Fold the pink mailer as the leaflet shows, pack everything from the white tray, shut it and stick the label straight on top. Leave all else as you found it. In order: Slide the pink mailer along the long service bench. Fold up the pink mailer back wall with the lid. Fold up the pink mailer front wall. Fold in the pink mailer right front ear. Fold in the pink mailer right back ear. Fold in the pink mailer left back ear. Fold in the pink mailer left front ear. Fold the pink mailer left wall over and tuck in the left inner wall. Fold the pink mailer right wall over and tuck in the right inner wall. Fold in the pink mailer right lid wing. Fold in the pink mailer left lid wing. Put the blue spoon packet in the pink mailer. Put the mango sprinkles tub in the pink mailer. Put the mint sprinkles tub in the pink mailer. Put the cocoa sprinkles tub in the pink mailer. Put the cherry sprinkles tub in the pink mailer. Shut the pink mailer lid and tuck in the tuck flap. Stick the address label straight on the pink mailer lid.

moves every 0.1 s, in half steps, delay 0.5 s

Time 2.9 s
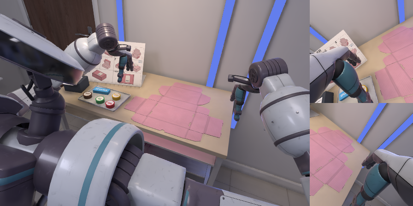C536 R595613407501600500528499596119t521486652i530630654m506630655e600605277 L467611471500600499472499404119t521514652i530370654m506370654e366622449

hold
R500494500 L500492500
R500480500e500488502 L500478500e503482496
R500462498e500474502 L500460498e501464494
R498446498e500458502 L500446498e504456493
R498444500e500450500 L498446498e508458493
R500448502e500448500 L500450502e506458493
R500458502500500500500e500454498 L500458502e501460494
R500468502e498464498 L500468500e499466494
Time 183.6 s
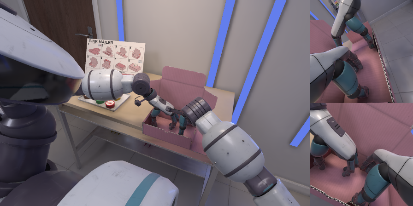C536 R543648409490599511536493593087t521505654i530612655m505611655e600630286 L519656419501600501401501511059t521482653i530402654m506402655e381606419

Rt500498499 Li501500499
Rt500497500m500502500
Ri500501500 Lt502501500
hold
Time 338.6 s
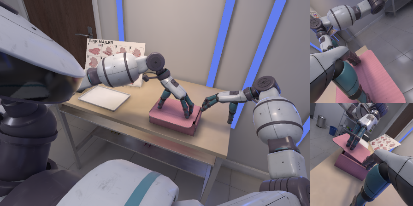C536 R587637425480598509412478543119t521486652i530630654m506623656e598619308 L530633421500600500409500542119t521514652i530371653m507369654e400604421

R429494548475562495500
R423498553475562495500
R418506559477560495500 Lm500501501
R416520558478554496500
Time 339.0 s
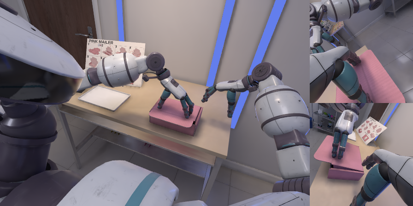C536 R582625424486599497437493577119t521486652i530630654m506629655e602612304 L530633421500600500409500542119t521514652i530371653m505370654e400604421

R418542548486536497500
R428560534495516497500
R455558511500506498500e486524507 Lm500501500
R480542496504502499500
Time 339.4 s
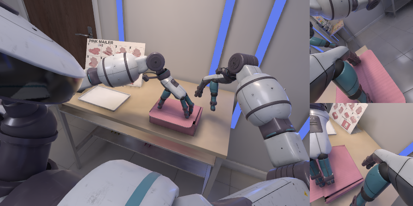C536 R568623433484597484478513597119t521486652i530630654m506630655e600608314 L530633421500600500409500542119t521514652i530371653m506370654e400604421

R495532487506500499500
R497530487506500501500
R497518493
hold
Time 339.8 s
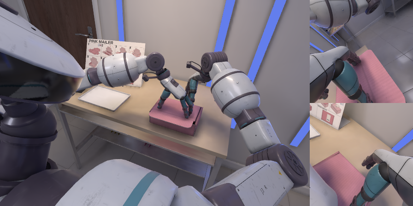C536 R551631443481596478506524597119t521486652i530630654m506630655e591611326 L530633421500600500409500542119t521514652i530371653m506369655e400604421

hold
R500502500
Rt501500500
Lm500499499
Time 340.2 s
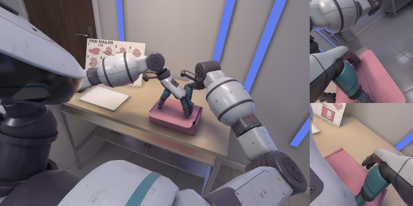C536 R548638442481596481507520598119t521486652i530630654m506630655e592615323 L530633421500600500409500542119t521514652i530371653m506370655e400604421

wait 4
Rt501501500
hold
hold
hold
Rt501501500
L496498491500504500500
Rt501502500 L487490473500514500500
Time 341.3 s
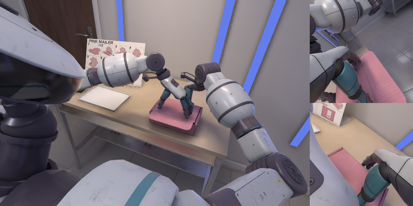C536 R548639442481596481507520598119t521486652i530630654m506630655e592615322 L530633421500600500409500542119t521514652i530371653m506369654e400604421

Rt501503501 L476490450500518500500
Rt501505501 L468504430e468506497
Rt501506502 L468518430500500500500
R497500495 L478522457498490500500
R498502491 L492528480498490500500
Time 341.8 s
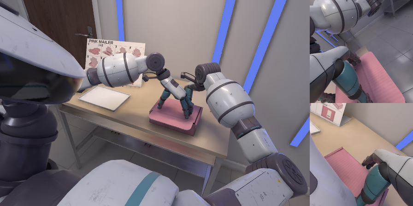C536 R548640442481596481507520598119t522486651i530630654m506630655e592615322 L530633420500600500410500544119t521514652i530371653m506369654e400604421

R498502491t500502500 L496542491498502502500
R497500493t499497500 L497550493498510502500m500500501
Rt499495499 L500548500500508500500m501501501
R500500500498500500500t499495499 L504544509
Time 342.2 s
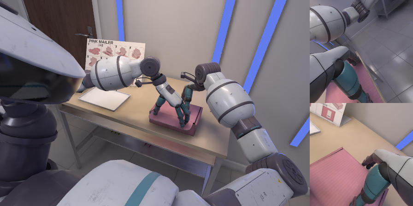C536 R548639441481596481507520598119t522489652i530630654m506630655e592615322 L523634406501600501413500548119t521514652i530371653m506369654e394605420

R502504500t498498499 L507540516
L506538511
L502536502m499501501e500506498
L497536495
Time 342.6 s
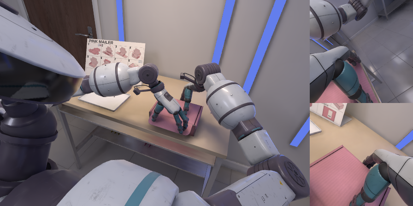C536 R547639440481596482507520598119t523489653i530630654m506630655e593616321 L522642404501600500413501549119t521514652i530371653m506370654e391610419

L496536497m498502501
R500500502i500498501 L501528504502500500500
R502498502496500501500 L505512513511500494500t498499500
R501494504489498502500 L508492520516500491500
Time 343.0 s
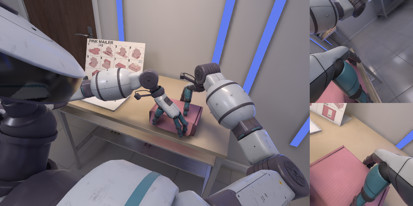C536 R548640440481596481507521598119t521486652i530631653m506630655e593616321 L523649406502600500413501550119t522514651i530371653m507369654e392614418

R502486511475494503500i500495502 L506474520
R503482515462492504500i500494502 L508460520t497500499
R502478521454490505500i500493502 L508460520t496500499m498501499
R504480521454490505500i501493502 L508460520t496499499
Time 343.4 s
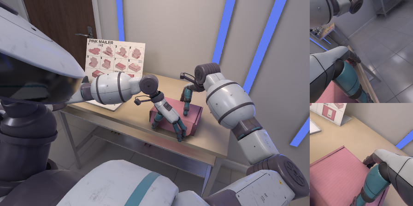C536 R548639440481596480507521597119t521486651i530632653m506630655e593616321 L523654405501600502413500550119t523514652i530371653m506370655e391616417

R502482521458492504500 L507460518t497498500e508474510
R503484517467492503500 L507458516t498497501
R500488508479494502500i501501500 L507458518t499495501
R499494504490496500500i501502500 L508464520t499495501
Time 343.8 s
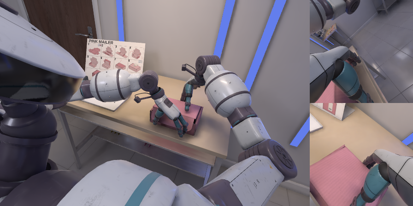C536 R549636442479590461503541591119t521486651i529632653m506630655e588610331 L525649409504600508413500550119t523513651i530371653m506370655e391614417

R500498500i501502499 L512476523
Ri501501500 L512486523m499501501
L512496523
L508500520
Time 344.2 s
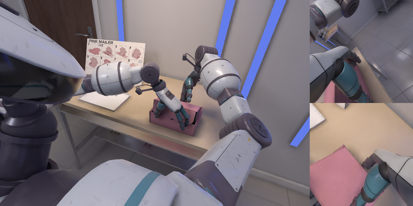C536 R549632445479574437497564577119t521486651i529625655m506630655e576600349 L526641412505600508414500550119t521512651i530371653m506370654e393609419

Ri501501500
hold
Lm500502500
hold
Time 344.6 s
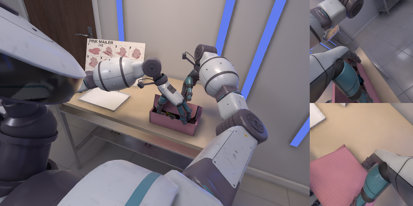C536 R550632445480573435497566575119t521486651i530628654m506630655e574598351 L528636416505600508413500550118t522508652i530371653m505369654e396606420

Ri501498501
hold
hold
Ri501497501
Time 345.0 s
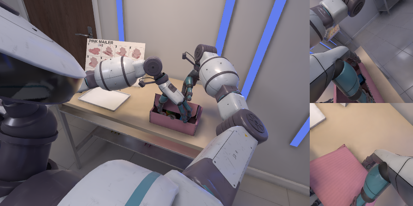C536 R550632445480573435497566575119t521486651i530631653m506630655e574598351 L529637418505600508413500550118t522508652i530371653m505369655e397606420

hold
hold
hold
Lm500500501
hold
hold
Lt499499500
Lm500500499
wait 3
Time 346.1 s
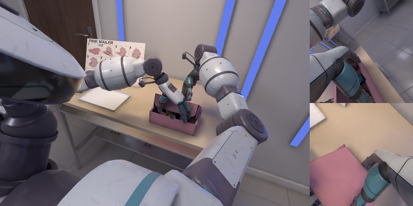C536 R550632445480573435497566575119t521486651i530629654m506630655e574598351 L529637418505600508413500550117t522507652i530371653m506370654e397606420

Ri501500500
Lm499500500
hold
Ri501500500
Ri501500500
Ri500500499
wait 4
Ri501502499
hold
hold
hold
Ri501503499
Ri501503498
Ri501504498
R499504494508502500500i501504498
R497508485523504497500
R496512481531506496500i501505498
R496512481529506498500t501501501i501506497e548534436 L501498496
R497514483527504499500i501507497e541528441 L499498496
R497512487525504499500i501506497 L497498495
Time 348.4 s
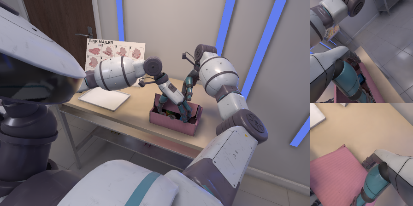C536 R550632445480573435497566575119t521486651i530629654m506630655e574598351 L529637418505600508413500550117t522507652i530371653m506370654e397606420

R497514487523504499500i500503499 L497498493
R497514487521504498500i499500500 L497500493
R498512491516504499500 L497498495
R499510496
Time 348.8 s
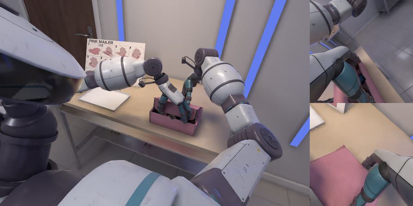C536 R549634443480584450501551586119t521486652i530630653m506630655e583605340 L529637418505600508413500550116t522507652i530371653m506370654e397606420

Rt501498499i500499500 Lm498500500
L501498504
Rt502497499 Lt497501500m497500500
hold
